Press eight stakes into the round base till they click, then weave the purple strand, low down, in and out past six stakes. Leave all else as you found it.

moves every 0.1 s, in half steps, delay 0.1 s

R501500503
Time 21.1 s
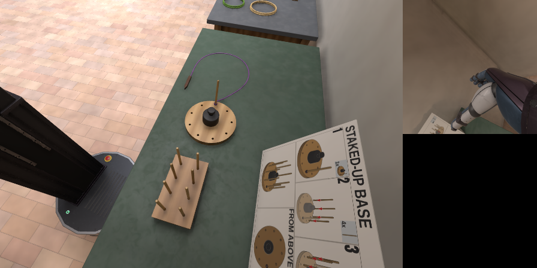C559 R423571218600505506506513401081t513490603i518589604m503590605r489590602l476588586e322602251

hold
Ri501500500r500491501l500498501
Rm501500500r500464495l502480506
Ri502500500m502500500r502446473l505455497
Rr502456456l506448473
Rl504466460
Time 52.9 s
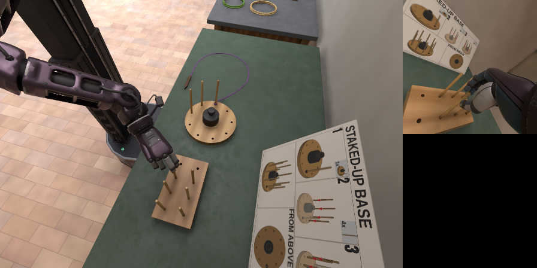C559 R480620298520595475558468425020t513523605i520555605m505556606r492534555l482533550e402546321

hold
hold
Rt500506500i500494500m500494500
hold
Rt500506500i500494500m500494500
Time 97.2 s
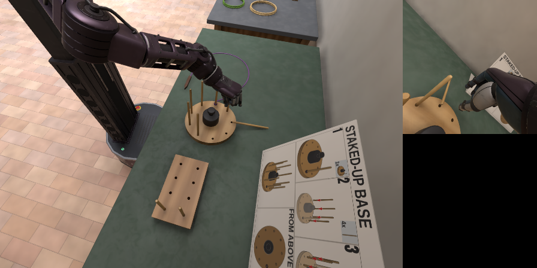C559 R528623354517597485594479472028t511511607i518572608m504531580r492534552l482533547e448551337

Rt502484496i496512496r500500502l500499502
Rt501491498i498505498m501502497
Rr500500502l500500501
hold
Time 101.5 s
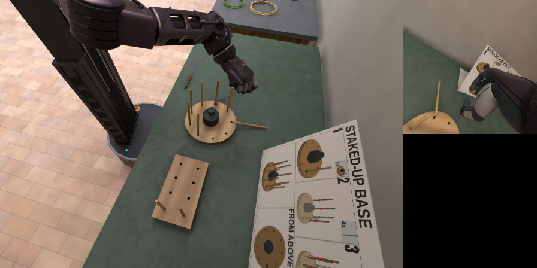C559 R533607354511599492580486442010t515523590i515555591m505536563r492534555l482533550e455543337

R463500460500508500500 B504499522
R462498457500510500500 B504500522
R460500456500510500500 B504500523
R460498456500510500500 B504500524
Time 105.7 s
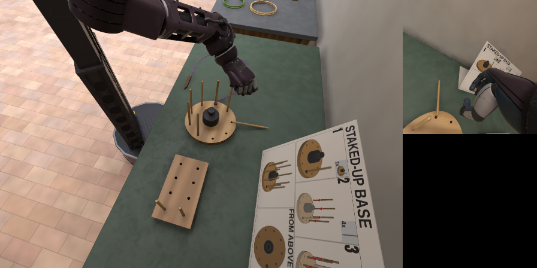C559 R534609354509600497574491434010t515523590i515555591m505536563r492534555l482533550e461536338

R512520497515534505500
R512520497515534505500
R512518497515534505500
R512518499515534505500
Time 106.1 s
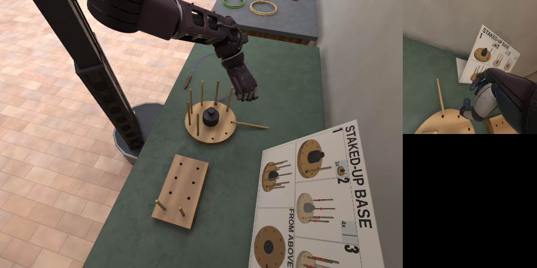C559 R536614353506600506556501417010t515523590i515555591m505536563r492534555l482533550e467537341

R512520499515534505500
R512520497515534505500
R512520497515534505500
R511518496515534505500
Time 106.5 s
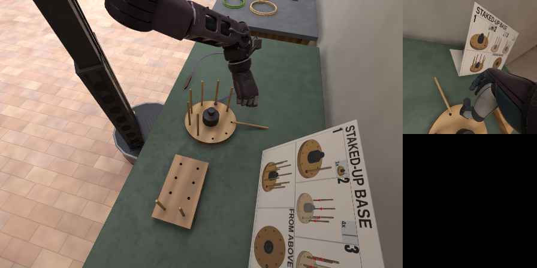C559 R539617352506599515538512408010t515523590i515555591m505536563r492534555l482533550e472538343

R508520497517534506500
R508520497517534506500
R508520497515534505500
R508518497515536505500
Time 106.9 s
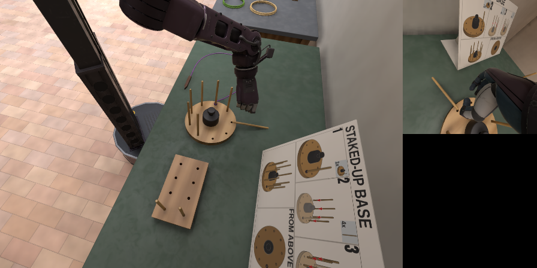C559 R541622351507596526511525404010t515523590i515555591m505536563r492534555l482533550e478540347

R507518499515534505500
R504520500515532505500
R504524500514530504500
R504542500508520501500
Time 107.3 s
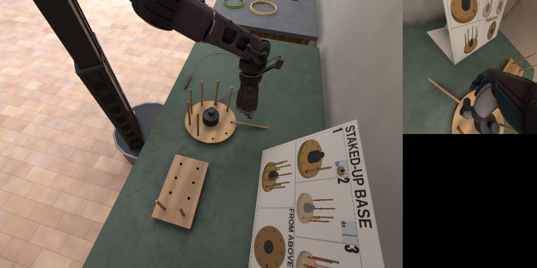C559 R542627351511593534488536407010t515523590i515555591m505536563r492534555l482533550e483542350

R504560500
R499572502e534528533
R495572502500500500500
R494556504
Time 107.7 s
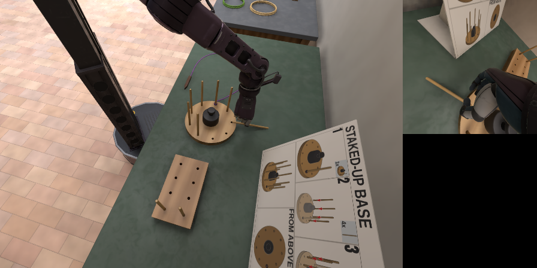C559 R543638351512593535484537408010t515523590i515555591m505536563r492534555l482533550e487546355

R492538503
R495518502
hold
hold
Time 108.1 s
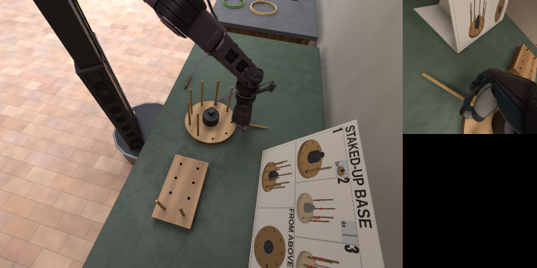C559 R542646352512593535484537408010t515523590i515555591m505536563r492534555l482533550e490550358

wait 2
R500508504
R501518507
R502526510
R502528510
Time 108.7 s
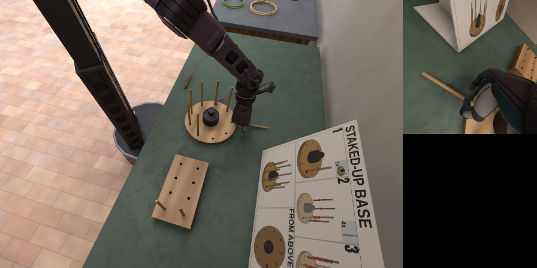C559 R543648352512593535484537408010t515523590i515555591m505536563r492534555l482533550e491553361

R500524509
R499518508
R499508506
hold
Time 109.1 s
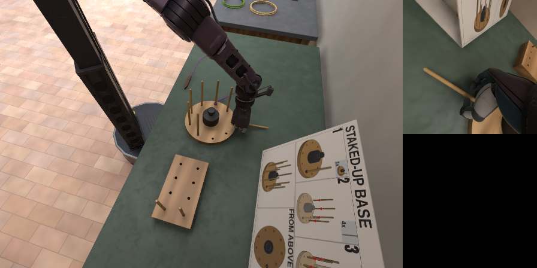C559 R543653354512593535484537408010t515523590i515555591m505536563r492534555l482533550e492556363

hold
Rt500505500i501495500
hold
hold
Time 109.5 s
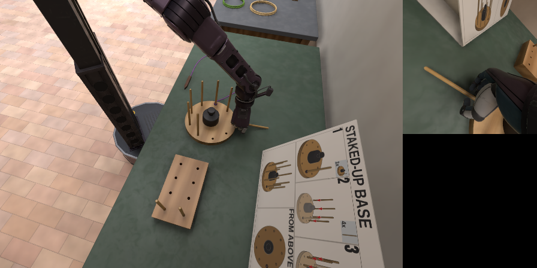C559 R543653354512593535484537408007t515525590i515553591m505536563r492534555l482533550e492556363

Ri500495500
hold
Rt500501500i500495500
Rt500496500i501495500
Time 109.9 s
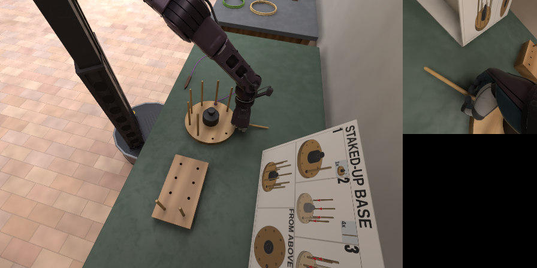C559 R543653354512593535484537408001t515528590i515547592m505536563r492534555l482533550e492556363

Ri501495500
Rt500501500i500499500
Rt500505499i500499498m500500498r500500498l500500498
Rt500504501i500499500m500501500r500499500l500500499
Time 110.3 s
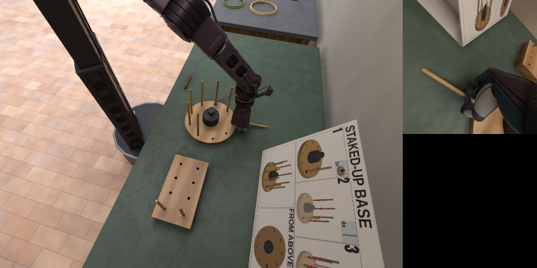C559 R543653354512593535484537408000t515528590i516544591m505536562r492534555l482533550e492556363

Rt500502500i500498500
Rt500502499
Rt500503498i500497498m500500497r500500498l500500498
Rt500505498i501496498
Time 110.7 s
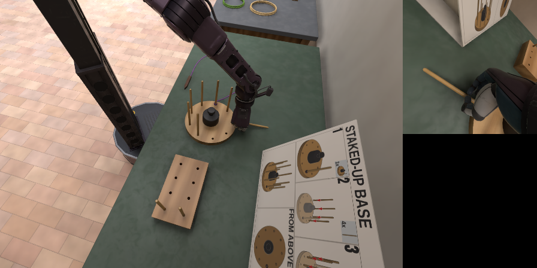C559 R543653354512593535484537408000t515528591i516544592m505537562r492533555l482533549e492556363

R499490502l501500498
R497480501m500500497r500500498l501501498
R497474501r500500498
R499472502
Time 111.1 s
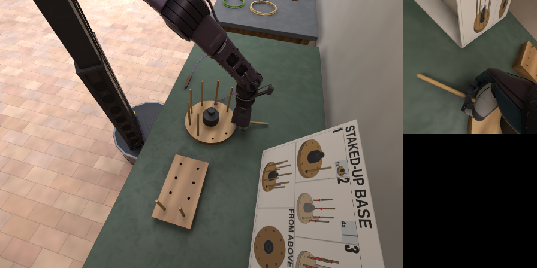C559 R543650353512593535484537408000t514528591i516544592m505537558r492533552l482534546e492554361

R499470502498498499500
R501466503497494501500m500500499r500501499l500500499
R502450501493484501500
R505434502489476500500
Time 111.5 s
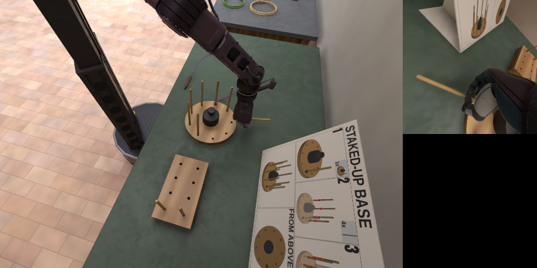C559 R544643353510594534489535407000t514529591i516543591m505537556r492534551l482534545e490549358

R505434504486470498500
R501444507483468499500t500503499i500498499m500500499r499501499
R500456509483466499500
R500462509483466499500
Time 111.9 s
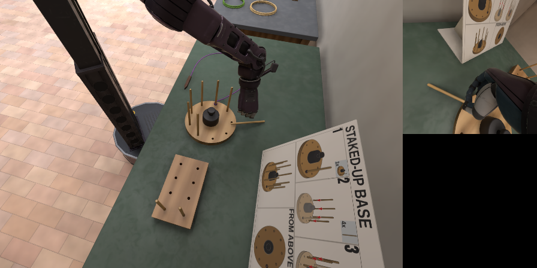C559 R544632354505597526507525404000t514532590i516541591m505537556r492535550l482534545e487544354

R500464509482464501500
R500462511482464501500
R498462510483464499500
R498462510485466500500m500500501
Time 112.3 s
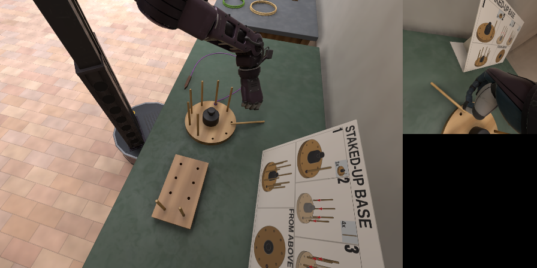C559 R544625355500599514531514406000t514532590i516541591m505537555r491535550l482534545e483541351

R498462510485466500500r500500501
R499462513483466499500l500500501
R500462511483464499500m500500501
R500462511482464501500
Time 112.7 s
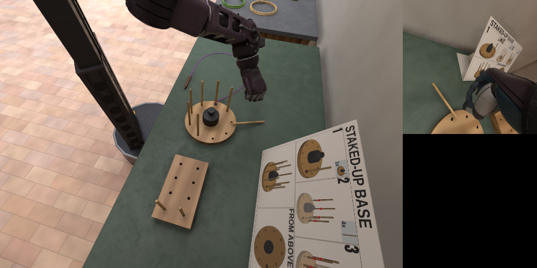C559 R544617357499600503554503416000t514532590i516541591m506537556r491535551l482534546e479540348

R498462510482466501500
R497462512483466499500
R497464512483466499500
R498464510485466500500
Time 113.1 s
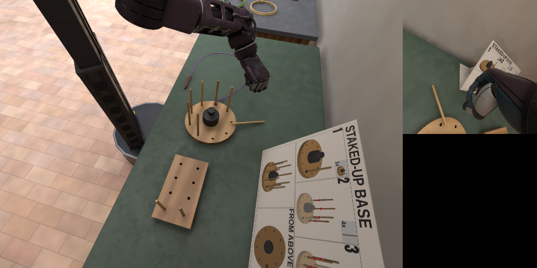C559 R544608358500599488575492434000t514532590i516541591m506537557r491535551l482534546e474538345

R498464510485468500500
R498468510485470500500
R499476508489478500500
R499484506494486499500
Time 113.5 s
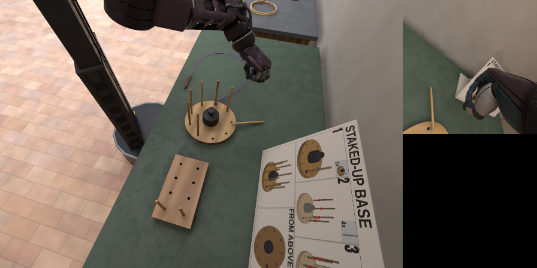C559 R544602359503598479587487452000t514532590i516541591m506537557r491535551l482534546e470537342

hold
R499498502498496499500
R499500502500498500500
hold
